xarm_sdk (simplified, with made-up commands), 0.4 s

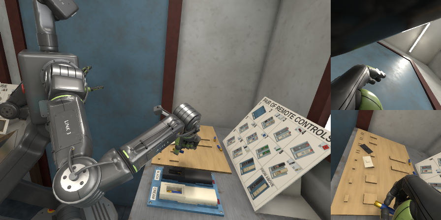R 368 -413 73, -8 16 -98, 90 44 0, 0, tips 18 35 106, 19 55 108, 6 44 67, -10 42 59, -22 41 53. L 217 147 264, 84 -24 49, 44 -24 -86, 96, tips 15 12 123, 21 -106 124, 4 -106 125, -13 -107 122, -28 -104 102. Base. Camera -18 -821 435, 56 76 -33, 81 -58 8
right.set_servo_cartesian([368.1, -413.3, 73.2, -180.0, -10.2, 116.0])
right.set_gripper_position(0)
right.move_thumb(17.6, 34.6, 106.1)
right.move_index(18.7, 55.0, 107.9)
right.move_middle(6.4, 43.8, 66.5)
right.move_ring(-10.4, 41.7, 59.0)
right.move_little(-21.6, 41.2, 53.4)
left.set_servo_cartesian([217.3, 147.4, 263.8, -60.2, -5.5, -108.9])
left.set_gripper_position(850)
left.move_thumb(15.0, 12.0, 123.1)
left.move_index(21.1, -105.7, 124.2)
left.move_middle(4.0, -106.2, 125.3)
left.move_ring(-12.5, -106.9, 121.6)
left.move_little(-28.2, -104.4, 102.2)
base.move(0.0, 0.0, 0.0)

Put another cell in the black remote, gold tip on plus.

right.set_servo_cartesian([321.7, -460.9, 42.4, -179.7, -10.6, 136.7])
right.move_thumb(18.2, 37.3, 104.4)
right.move_index(19.2, 51.2, 105.4)
right.move_middle(6.4, 43.9, 66.5)
right.move_ring(-10.6, 42.0, 58.8)
right.move_little(-21.2, 41.2, 53.2)
left.set_servo_cartesian([217.6, 147.1, 263.8, -60.3, -5.6, -108.9])
left.move_index(21.1, -105.6, 124.2)
base.move(0.0, -0.1, 0.0)
